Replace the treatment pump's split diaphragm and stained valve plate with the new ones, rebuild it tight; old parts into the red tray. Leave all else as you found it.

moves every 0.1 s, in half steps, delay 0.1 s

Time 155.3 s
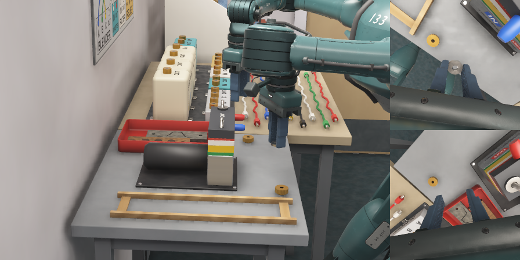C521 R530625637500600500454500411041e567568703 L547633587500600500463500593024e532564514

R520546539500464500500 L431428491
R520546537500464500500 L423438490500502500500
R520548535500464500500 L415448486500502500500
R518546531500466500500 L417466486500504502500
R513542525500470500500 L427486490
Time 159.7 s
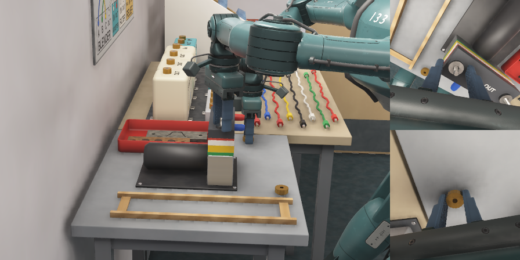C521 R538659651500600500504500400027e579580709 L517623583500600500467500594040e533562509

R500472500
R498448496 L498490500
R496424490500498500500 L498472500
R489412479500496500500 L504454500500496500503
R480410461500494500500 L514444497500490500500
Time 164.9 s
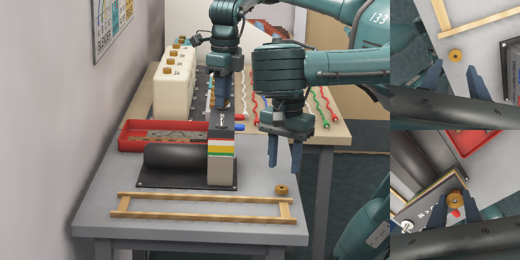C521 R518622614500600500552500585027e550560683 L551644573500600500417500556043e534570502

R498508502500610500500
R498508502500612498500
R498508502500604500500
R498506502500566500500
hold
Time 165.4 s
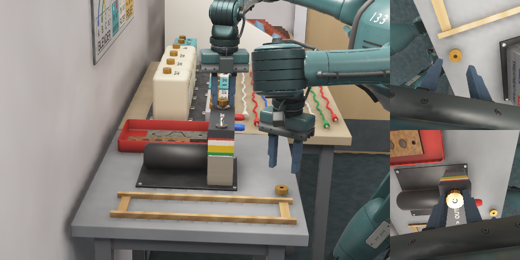C521 R518622614500600500600500501027e550558682 L551644573500600500417500556043e534570502

hold
hold
R498508502500502500510
R498508502500502500509
hold
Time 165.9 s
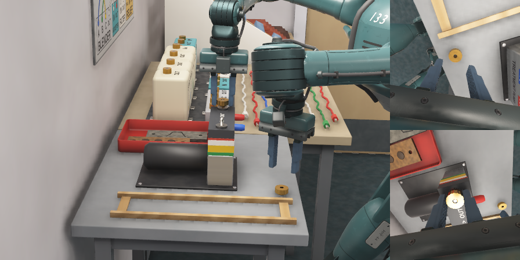C521 R518622615500600500600500490033e550558682 L550644573500600500417500556043e534570502

hold
R502498500500474500500
R500498500500430500500e500498500
R500500500500400500500
R500500500500390500500
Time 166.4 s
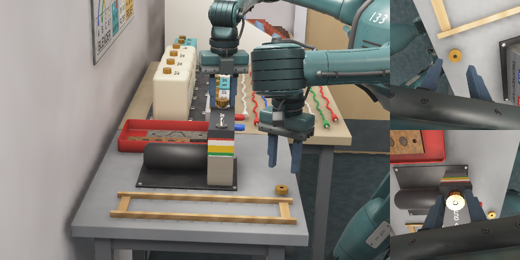C521 R518622615500600500597500524036e550558683 L550644573500600500417500556043e534570502

R500500500500390500500
R500498500500390500500
R500500500500390500500
R500500500500390500500e500502500
R500498500500390500500
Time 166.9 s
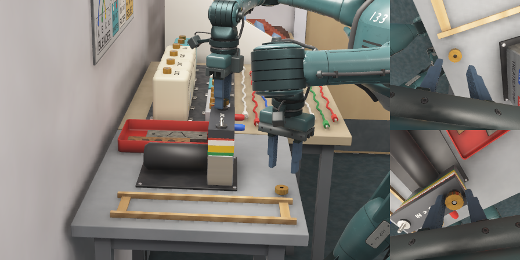C521 R518622615500600500528500596036e549561683 L550644573500600500417500556043e534570502

R500498500500388502500
R500500500498388500500
R500500500500390500500
R500500500500390500500e500500500
R500500498500390500500
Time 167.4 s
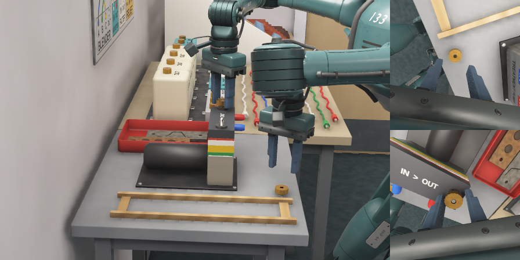C521 R518622615500600500431500572036e549563683 L550644573500600500417500556043e534570502

R500500500500390500500
R500500500500388500500
R500498500500388500500
R500500500500390500500e500504502
R500500500498390500500
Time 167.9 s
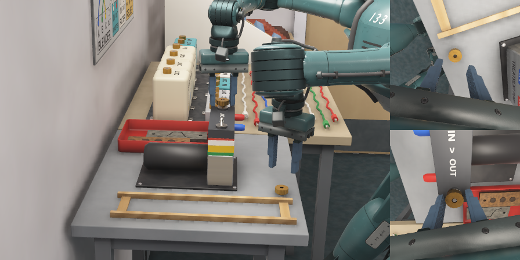C521 R518622615500600500403500477036e549564683 L550644573500600500417500556043e534570502

R500500500498390500500
R500500500500390500500
R500500500500390502500e500496498
R500500500500390502500
R500498500500390500500 L500500500
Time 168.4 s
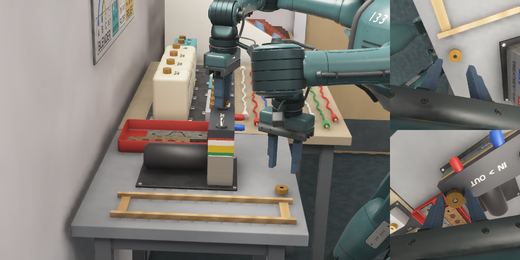C521 R518622615500600500471500404036e549565683 L550644573500600500417500556043e534570502

R500498500500388500500
R500500500500388500500
R500500500500414500500
R500500500500460500500
hold
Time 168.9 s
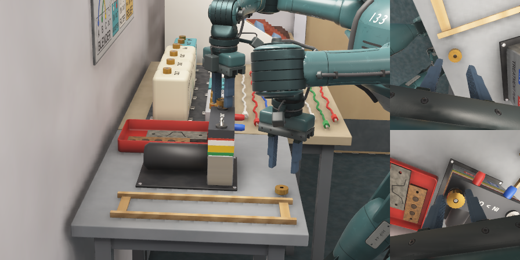C521 R518622615500600500557500418036e549567683 L550644573500600500417500556043e534570502

hold
R500500500500500500464
hold
hold
hold
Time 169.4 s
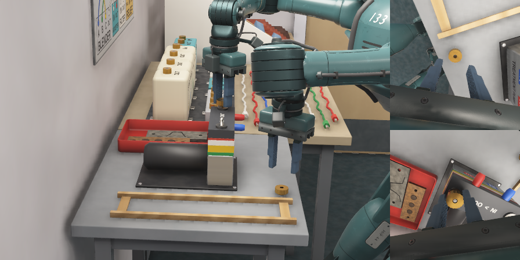C521 R518622614500600500558500419027e549567683 L550644573500600500417500556043e534570502

R498500502500524500500
R498500502502564500500
R498500502502594500500e500488498
R498500502500604500500
R498500502500604500500
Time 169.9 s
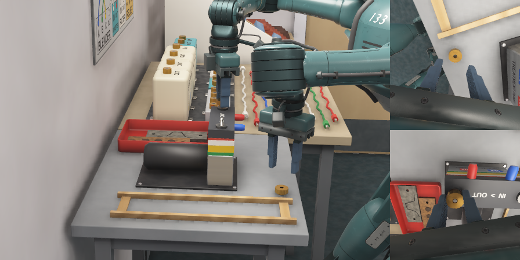C521 R518622614500600500512500401027e549566683 L550644573500600500417500556043e534570502

R498500502500604500500
R498500502500606500500
R498500502500606500500
R498500502500604500500e500490498
R498500502500604498500
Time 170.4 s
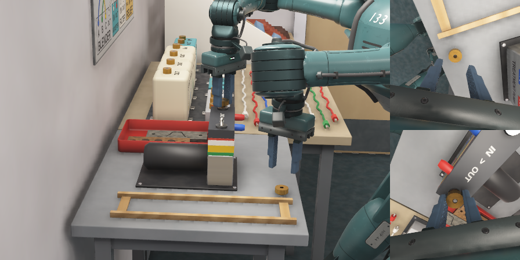C521 R518622614500600500425500434027e549565683 L550644573500600500417500556043e534570502

R498500504500606498500
R498500504500606500500
R498500504502604500500
R498500502500604500500e500492498
R498500502500606500500
